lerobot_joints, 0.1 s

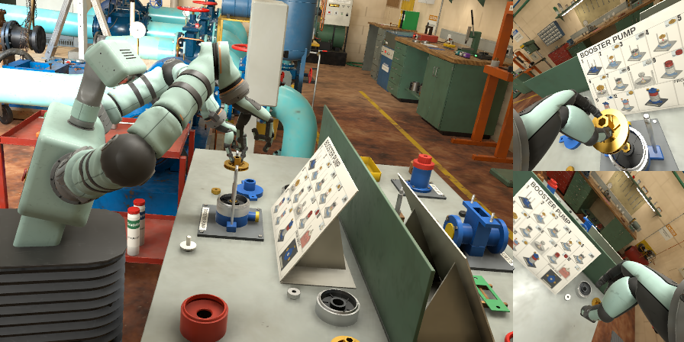R joints 152 99 -90 110 137 -120 95, 469 -331 355, 0 1 -100, 97 -26 0, 25, tips 13 13 104, 13 64 105, 5 37 62. L joints 129 49 -81 111 107 -99 144, 523 -13 209, 7 -27 -96, -97 -26 0, 8, tips 13 -25 104, 14 -53 105, 5 -38 52. Torso joints 126. Base. Camera 150 -1307 690, 30 89 -36, 95 -28 10
{"right_j1.pos": 152.0, "right_j2.pos": 98.8, "right_j3.pos": -90.3, "right_j4.pos": 109.6, "right_j5.pos": 137.3, "right_j6.pos": -120.4, "right_j7.pos": 95.4, "right_grip.pos": 31, "right_thumb_x.pos": 12.9, "right_thumb_y.pos": 13.3, "right_thumb_z.pos": 104.5, "right_index_x.pos": 12.7, "right_index_y.pos": 64.4, "right_index_z.pos": 105.1, "right_middle_x.pos": 5.1, "right_middle_y.pos": 36.8, "right_middle_z.pos": 62.2, "left_j1.pos": 129.2, "left_j2.pos": 49.0, "left_j3.pos": -81.0, "left_j4.pos": 111.3, "left_j5.pos": 106.9, "left_j6.pos": -98.7, "left_j7.pos": 143.9, "left_grip.pos": 9, "left_thumb_x.pos": 13.4, "left_thumb_y.pos": -25.4, "left_thumb_z.pos": 104.3, "left_index_x.pos": 13.8, "left_index_y.pos": -53.4, "left_index_z.pos": 105.2, "left_middle_x.pos": 5.1, "left_middle_y.pos": -37.9, "left_middle_z.pos": 52.3, "t1.pos": 126.0, "forward.pos": 0.0, "left.pos": 0.0, "turn_left.pos": 0.0}

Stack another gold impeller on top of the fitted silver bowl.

{"right_j1.pos": 152.0, "right_j2.pos": 98.9, "right_j3.pos": -90.3, "right_j4.pos": 109.7, "right_j5.pos": 137.4, "right_j6.pos": -120.5, "right_j7.pos": 95.5, "right_grip.pos": 30, "right_thumb_x.pos": 12.8, "right_thumb_y.pos": 13.6, "right_thumb_z.pos": 104.4, "right_index_x.pos": 12.7, "right_index_y.pos": 64.4, "right_index_z.pos": 105.0, "right_middle_x.pos": 5.1, "right_middle_y.pos": 37.0, "right_middle_z.pos": 62.2, "left_j1.pos": 127.0, "left_j2.pos": 48.3, "left_j3.pos": -82.6, "left_j4.pos": 113.3, "left_j5.pos": 103.2, "left_j6.pos": -97.6, "left_j7.pos": 146.7, "left_grip.pos": 0, "left_thumb_x.pos": 14.8, "left_thumb_y.pos": -41.5, "left_thumb_z.pos": 99.3, "left_index_x.pos": 14.9, "left_index_y.pos": -38.5, "left_index_z.pos": 99.5, "left_middle_x.pos": 5.2, "left_middle_y.pos": -38.0, "left_middle_z.pos": 52.1, "t1.pos": 126.2, "forward.pos": 0.0, "left.pos": 0.0, "turn_left.pos": 0.0}
